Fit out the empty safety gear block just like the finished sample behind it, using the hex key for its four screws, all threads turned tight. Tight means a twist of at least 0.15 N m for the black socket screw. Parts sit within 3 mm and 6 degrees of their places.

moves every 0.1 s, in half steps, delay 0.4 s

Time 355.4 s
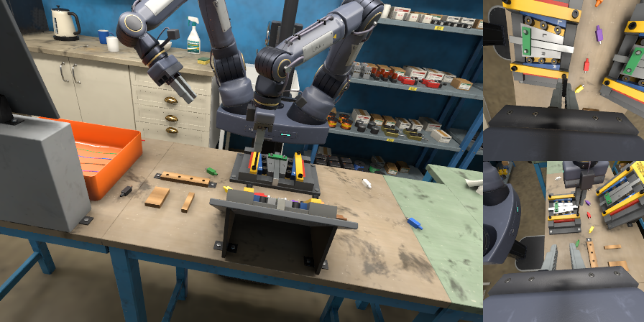C531 R471568445570570491487500401024e468486507 L519590422497600500505500400006e580502464

L502498502500386500500
L502498502500386500500
L502500500500386500500
L502500502500388500500
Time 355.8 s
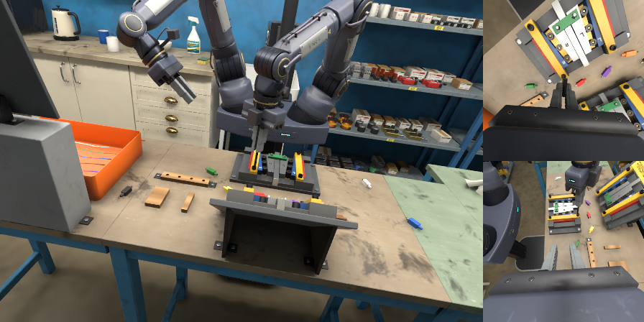C531 R471568445570570491487500401024e468486507 L519591422498600498578500437006e574498470

L504498502500386500500
L504498502500388500500
L502500502500388500500
L502500502500384500500
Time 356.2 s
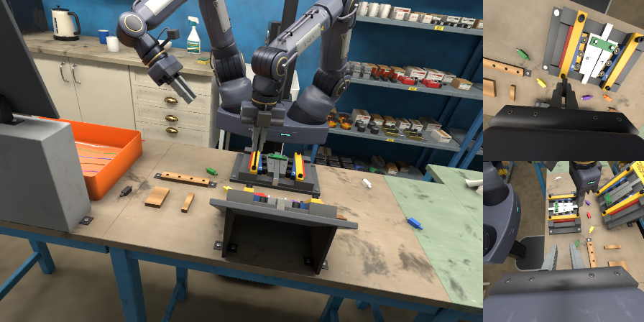C531 R471568445570570491487500401024e468486507 L519591421501600497596500528006e565497476

L502498502498384500500
L502498502498386500500
L502498502500390500500
L502500502500406500500
